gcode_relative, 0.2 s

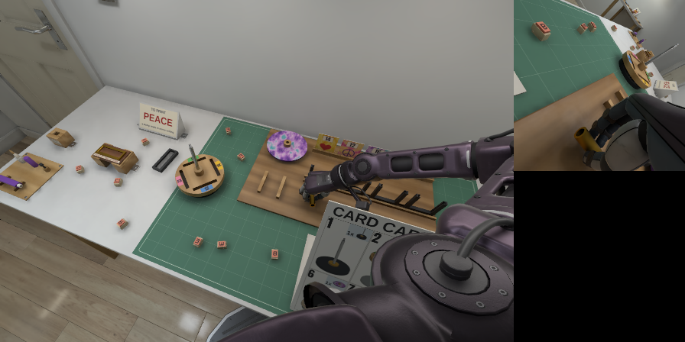R 349 -324 836, 12 -7 -99, 53 85 0, 10, tips 13 26 104, 20 49 105, 6 49 105, -8 34 49, -18 35 44. Base. Head -26 54. Camera 116 -36 1428, 53 -25 -81, -44 -90 0

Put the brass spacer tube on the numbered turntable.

G91 G1 X7.4 Y7.1 Z27.7 A0.0 B0.0 C0.0 S0.0
M100 (ring) -1.0 1.0 -0.7
